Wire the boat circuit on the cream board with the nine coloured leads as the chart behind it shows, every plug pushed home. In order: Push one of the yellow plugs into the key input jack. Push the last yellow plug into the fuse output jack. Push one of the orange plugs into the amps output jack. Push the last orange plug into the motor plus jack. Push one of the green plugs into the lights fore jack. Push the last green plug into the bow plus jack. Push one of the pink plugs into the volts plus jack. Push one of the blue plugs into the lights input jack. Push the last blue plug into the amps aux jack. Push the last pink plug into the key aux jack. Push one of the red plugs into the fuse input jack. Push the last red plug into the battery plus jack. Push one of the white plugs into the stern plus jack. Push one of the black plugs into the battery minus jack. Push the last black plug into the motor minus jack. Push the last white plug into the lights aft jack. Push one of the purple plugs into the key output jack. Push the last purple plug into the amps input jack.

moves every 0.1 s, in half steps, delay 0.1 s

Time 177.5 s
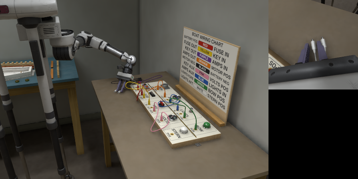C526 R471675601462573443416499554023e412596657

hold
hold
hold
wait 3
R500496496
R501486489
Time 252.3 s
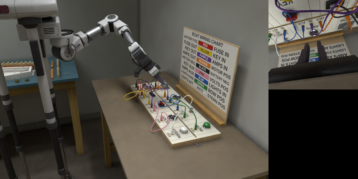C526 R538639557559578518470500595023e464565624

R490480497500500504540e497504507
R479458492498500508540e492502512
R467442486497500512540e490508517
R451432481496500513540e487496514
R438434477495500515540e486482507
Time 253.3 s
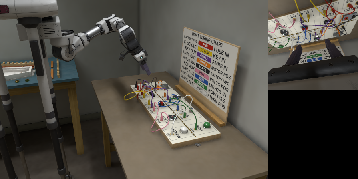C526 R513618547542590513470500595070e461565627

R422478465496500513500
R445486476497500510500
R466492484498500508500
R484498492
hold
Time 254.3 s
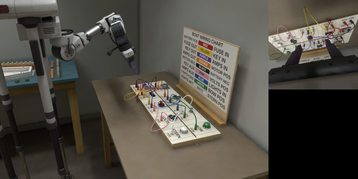C526 R497613541533594510470500595070e462562624

hold
hold
hold
hold
hold
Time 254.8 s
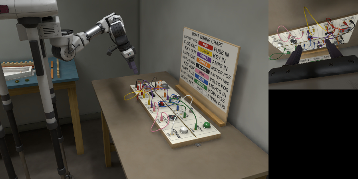C526 R497613541533594510470500595070e462562624

done
